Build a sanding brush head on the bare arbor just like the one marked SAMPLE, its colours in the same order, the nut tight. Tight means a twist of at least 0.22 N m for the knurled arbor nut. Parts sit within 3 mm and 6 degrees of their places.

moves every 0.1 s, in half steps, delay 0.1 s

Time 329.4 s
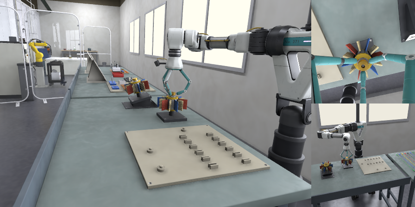C514 R523559503500600500546500589038t500475668i522512667m478513668e564489585

hold
R501498499t500503500i498499500m503499500
Rt500505500i496498500m505497500
Rt500505500i496498500
Rt500505500i496498500m504497500
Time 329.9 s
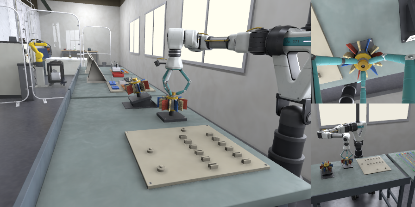C514 R523559503500600500545500589032t500478668i520511667m480512668e564489585

Rt500505500i496498501m500500499
R503498500500504500500t500500499i496497500
R503498500500532500500t500503498i497498498m505497498e506494506
R503498500500566500500t500506496i494496495m509494496
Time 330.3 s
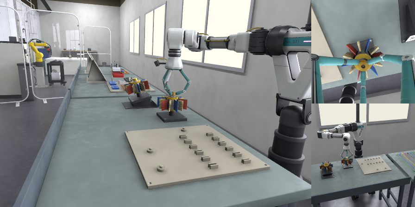C514 R523559503500600500546500589027t500481668i516509668m481511667e564489585

R504498498500606500500t500508496i493497495m510494496
R503498497501632501500m508495496
R501498499501650501500
R501498499501656501500i492496496m508494496
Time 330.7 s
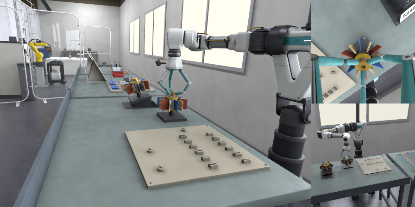C514 R523560503500600500585499553025t500482667i516509667m483510667e564488585

R501498499500660503500t500508496i490495495m509493495e504496504
R503498497500662503500i489494495m510492495
R503498497500662500500t500509495i489494494m511492494
R503498497500662500500
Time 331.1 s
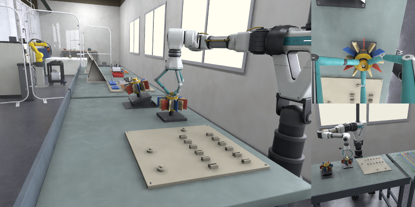C514 R523560503500600500596500472024t500482667i517510667m484510667e564488585

R501498499500662500500
R501496499501662501500
R501496499501662501500e503498503
R501498499501662501500
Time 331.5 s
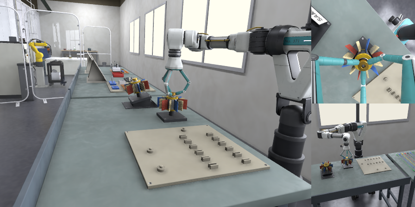C514 R523560504500600500543500410024t500482667i517509667m484510667e564489585

R500498497500660500500
R500498497500660500500
R500496497500662500500
R500496497500662500500e503496503
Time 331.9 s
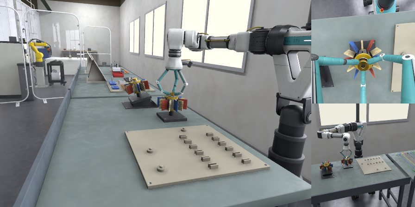C514 R524560503500600500461500408024t500482667i517509666m484509667e564489585

R501498499500662500500
R501496499500662500500
R501496499500662500500
R501496499500662500500
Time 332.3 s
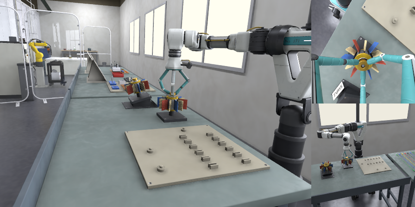C514 R524560503500600500405500469024t500482667i517509666m484509667e564488585

R501496499501662501500
R501496499500662500500e503496503
R501498499500660500500
R501496499500658500500
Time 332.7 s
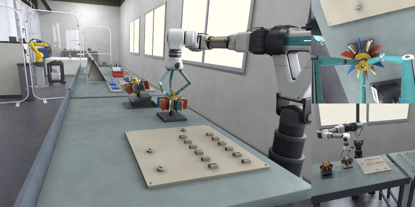C514 R523560503500600500414500551024t500482667i516509666m483509667e564489585

R501498499500648500500
R501496499500628500500
R501496499500590500500
hold
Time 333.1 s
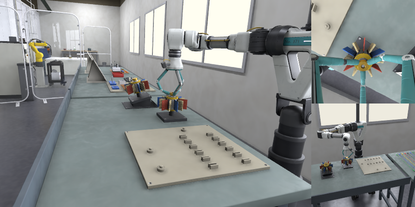C514 R523560503500600500472500596024t500482667i516509666m483509667e564489585

Rt500508496i490496495m510494495
Rt500509496i489495494m511494494
hold
Rt500507497i491496495m510495495
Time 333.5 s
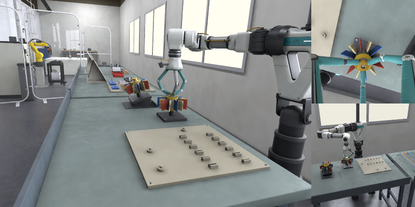C514 R523560503500600500487500599024t500482667i516510666m483509667e564489585

Rt500506497i493496496m508496496
R503496500500496500500t500502499i497499499m503498499
R503496500500488500500t500499500i501500500m500500501
R503498500500464500500t500499500i501501500m499500500
R503498500500436500500t500498500i502501500m499501500
R503498500500400500500t500498500i502501500m498502500
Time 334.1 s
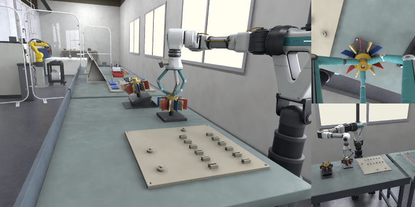C514 R523560503500600500481500598027t500480667i517510667m481510668e564489585

R501498499500372500500t500495500i504502500m496503500e504498504
R501496499500352500500i504502500m497502499
R503496497500344500500
R504498498500340500500
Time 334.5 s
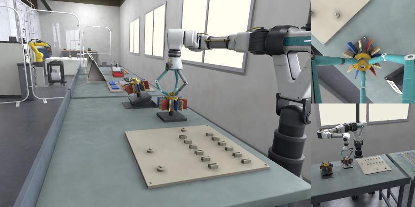C514 R523560503500600500430500571036t500475667i520512667m478512668e564489585

R504498498500340500500e503494503
R503498500500338500500
R503496500500338500500
R503496500500338500500
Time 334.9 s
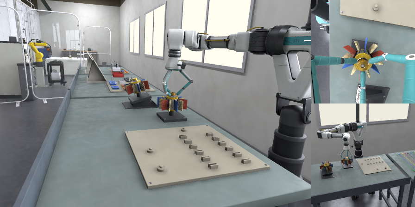C514 R523560503500600500400500495038t500475667i522513667m478512667e564488585

R503496497500340500500
R503498497500340500500
R503498497501338499500
R503498500501338499500
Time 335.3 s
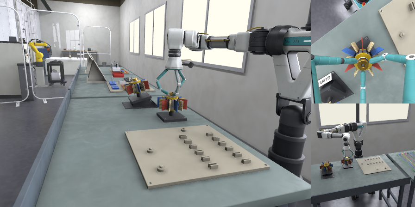C514 R523560503500600500437500422038t500475667i522513667m478512667e564488585

R503496500500338500500e504498504
R501496499500340500500
R501496499500340500500
R503496497500338500500
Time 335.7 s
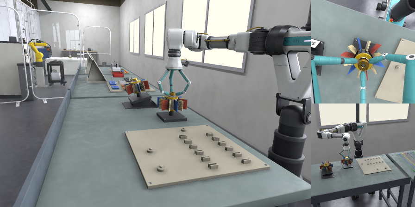C514 R523560503500600500517500402038t500475667i522513667m478512667e564489585

R503498497500338500500e503498503
R504498498500338500500
R503498500500338500500
R503496500500338500500
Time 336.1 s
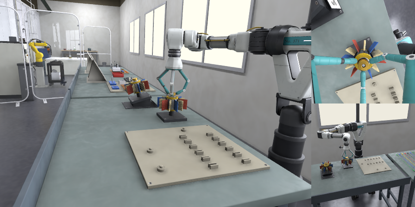C514 R523560503500600500585500448038t500475667i522513667m478512667e564488585

R503496500500338500500
R503496500500340500500e504494504
R504498498500342500500
R504498498500354500500
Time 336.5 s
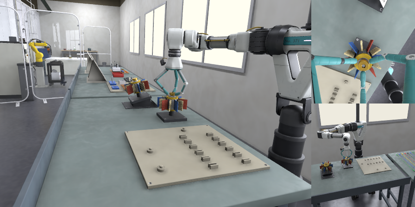C514 R523559503500600501595500530038t500475667i522513667m478512667e564489585

R504498498499372499500
R501496499500410500500
hold
hold
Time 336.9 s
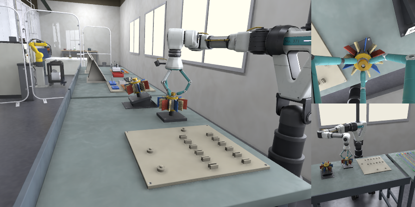C514 R523560503500600500553500585038t500475667i522513667m478512667e564488585

hold
hold
hold
R504500498t500502500i498498500m502499500
Rt500505500i496497500m504498500
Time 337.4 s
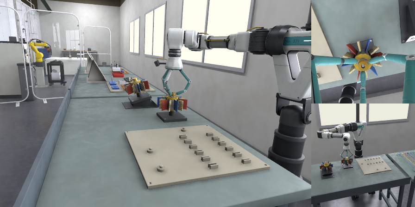C514 R523559503500600501545500589038t500475667i522513667m478512667e564488585

hold
Rt500505501i496498501m504498501
Rt500505501i496498501m504498501
R503498500500506500500t500501500i500500501m501500500
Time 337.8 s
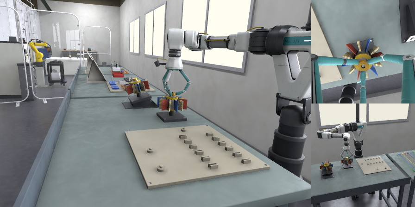C514 R523560503500600500545500589027t500481668i517510668m482510668e564488585

R503498500500532500500t500503497i496498497m504498497
R503500500500566500500t500507494i491495494m509495494
R503498500499606501500t500510494i488494493m511493493
R503498500499634501500t500507496i491496495m509494495
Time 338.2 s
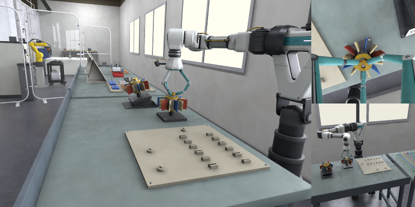C514 R523560503500600500561500579025t500482666i517509666m483510666e564488585

R504496498499650501500t500505498i492497497m507495497
R503496497500656500500e501496501
R503496497500660500500t500507497i491497496m509494496
R503496497500660500500t500508496i489496495m510494495
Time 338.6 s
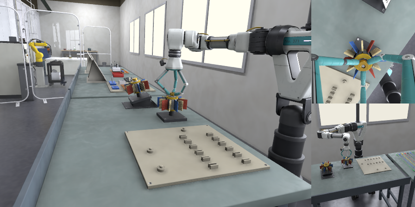C514 R523560503500600500599500515025t500482666i517509666m483510666e564489585

R503496497501662501500m510493495
R503496497501662501500
R503496497501662501500i488496494
R503496497501662501500e501494501
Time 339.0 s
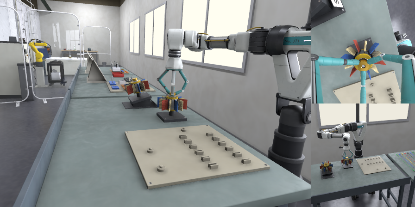C514 R523560504500600500576500435025t500482666i517509667m483510666e564489585

R501496496500662500500
R501496496500662500500
R500496497500662500500
R500496497501662501500
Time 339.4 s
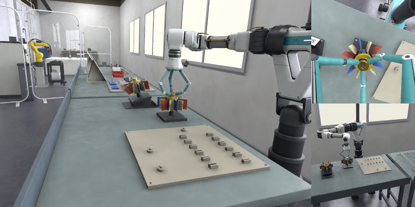C514 R524560504500600500502500400025t500482666i517508667m483510666e564488585

R500496497501662501500
R500496497501662501500
R500496497500662500500e503498503
R499496499500660500500
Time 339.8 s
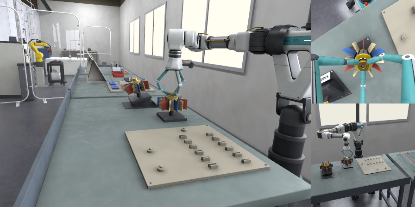C514 R524560503500600500426500433025t500482666i517508666m483510667e564489585

R499496499500662500500
R500496500500662500500
R500496500500662500500
R500496500500662500500e506498506
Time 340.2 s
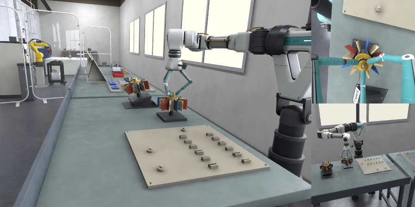C514 R524560503500600500401500511025t500482667i517508666m483509667e564489585

R500496500501662501500i488498495
R500496500501660501500
R500496500501648501500
R501498501500628500500
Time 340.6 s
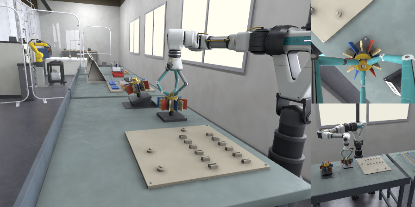C514 R523560503500600500442500582025t500482666i516509666m482509667e564489585

R503496500499590501500
hold
R503496500
hold
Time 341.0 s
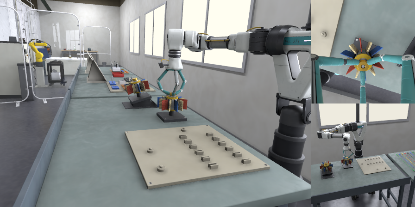C514 R523560503500600500486500599025t500482666i516509667m482509667e564489585

R503496500500502500500
hold
Rt500506497i491497496m509496496
R503496500500496500500t500502499i497499499m503498499
R503496500500488500500t500499500i501500500m500500501
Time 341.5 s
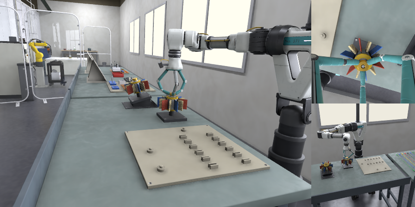C514 R523560503500600500487500599025t500482667i516509667m482509667e564489585

R503498500500464500500t500499500i501501500m499500500
R503498500500434500500t500499500i502501500m498501500e504496504
R501498499500400500500t500498499i502502499
R501496499499372499500t500496500i504502500m497503500
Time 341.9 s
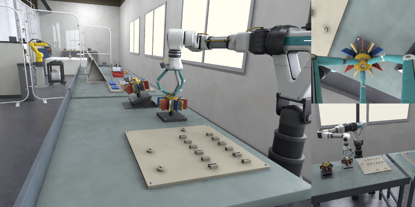C514 R523560503500600500467500594029t500479667i518510667m480510667e564489585

R503496497499354499500t500495500m498502500
R504496498499344499500t500497501i503501501
R504498498500340500500e503496503
R504498498500340500500
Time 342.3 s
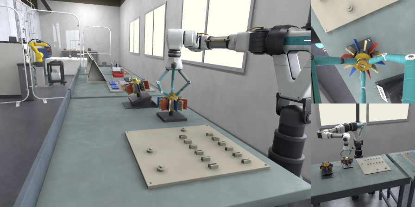C514 R523560503500600500412500547037t500474667i522512667m478512668e564489585

R501498499500340500500
R501496499500338500500
R503498500500338500500
R503496500500338500500
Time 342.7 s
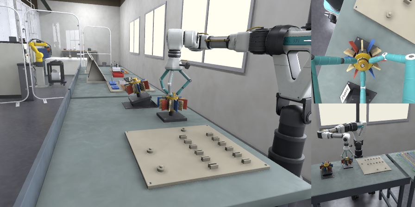C514 R523560503500600500406500465037t500475667i522512667m478512668e564489585

R504496498500340500500e503496503
R503496497500340500500
R503498497500340500500
R503496497500338500500
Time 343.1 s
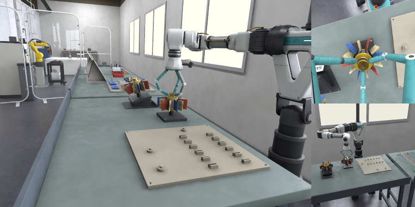C514 R523560503500600500464500407037t500475667i522512667m478512668e564488585

R503498500500338500500
R503498500500338500500
R503496500500340500500e504498504
R503496500500340500500
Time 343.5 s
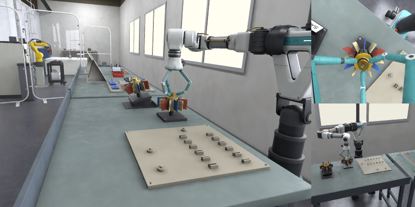C514 R523560503500600500547500412037t500475667i522512667m478512668e564489585

R504496498500340500500
R503498497500338500500
R501498499500338500500
R501498499500338500500e503498503
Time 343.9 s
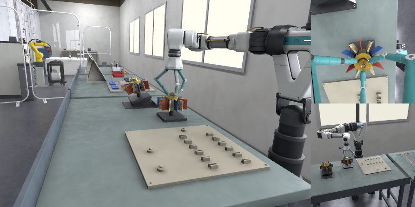C514 R523560503500600500597500476037t500475667i522512667m478512668e564489585

R503498500499338501500
R504496498499342501500
R504496498499354501500
R503496500500372500500
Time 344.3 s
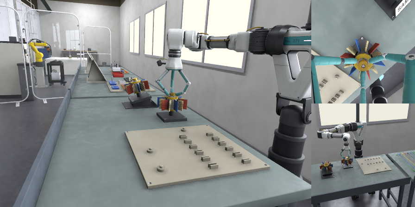C514 R523560503500600500582500557037t500475667i522512667m478512668e564489585

R501498499500410500500
hold
hold
hold
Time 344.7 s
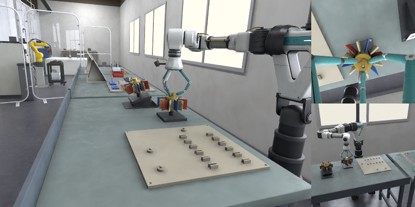C514 R523560503500600500547500588037t500475667i522512667m478512668e564489585

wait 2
Rt500503500i497499500m503499500
Rt500505500i495498500m505498500
Rt500505500
Rt500505500i496498500m504497500
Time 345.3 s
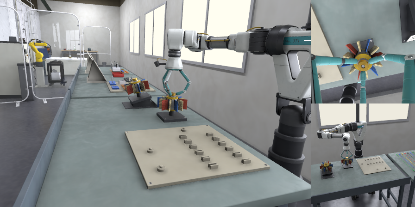C514 R523560503500600500546500589032t500478667i519511667m481511668e564489585

R503498500t500505500i496497500m500500499
R503498500500504500500t500501500i499499500m501499500
R503498500500530500500t500506496i493496495m509495495
R504498498500564500500t500511493i487493492m515491492e503494503
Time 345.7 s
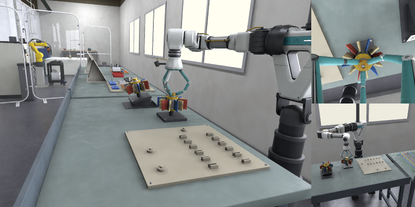C514 R523560503500600500547500588027t500481668i517510668m482510668e564489586

R504498498500600500500t500512493i486492492m515492492
R501498499500626500500i487493493
R501496499500642500500t500510494i486494493
R501496499500648500500t500511494i485494492m513490492
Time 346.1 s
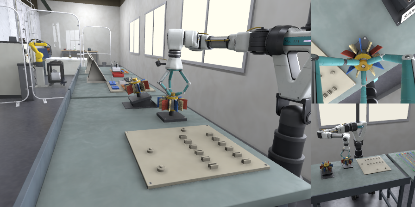C514 R523560503500600500584500555024t500483666i517508666m484511667e564488586

R501496499500652500500t500512493i483493491m515488491
R501496499500652500500t500514492i481491489m517487489
R503496497500652500500t500515491i480491488m518487488e503496503
R503496497500652500500
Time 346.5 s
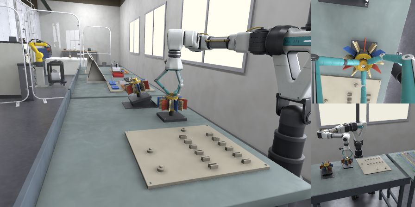C514 R523560503500600499598500479024t500483666i517509666m484511667e564489586

R503496497500654500500i480491489
R503496497501654499500
R503496497501654499500
R503496497501652499500
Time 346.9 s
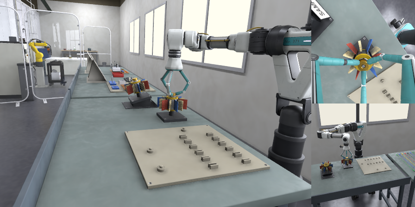C514 R523560504500600499552499415024t500483666i517508666m484511667e564489586

R500496497501652501500t500514492i479492489m517486489e501496501
R500496497501652501500
R500496497501654501500
R500496497500654500500
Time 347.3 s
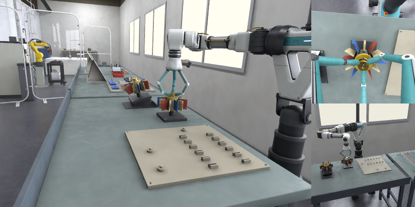C514 R524560503500600500475500403024t500483666i517508666m485511667e564489586

R500496497500654500500
R500496497501650499500i478494489
R500496497501640499500
R500496497501622499500e500498500
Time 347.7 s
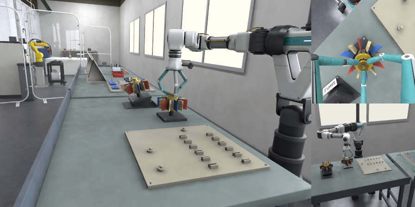C514 R524560503500600500413500450023t500483666i517507666m485511667e564489586

R500496497500586500500
Ri477496488m516484488
hold
Ri476498488m515482488
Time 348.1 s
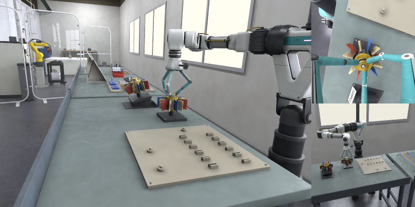C514 R524560503500600500400500492024t500483666i518506666m486513667e564489586

hold
Ri476499488m514481488
Rt500511494i484495492m511485492
Rt500504498i493499498m504495498
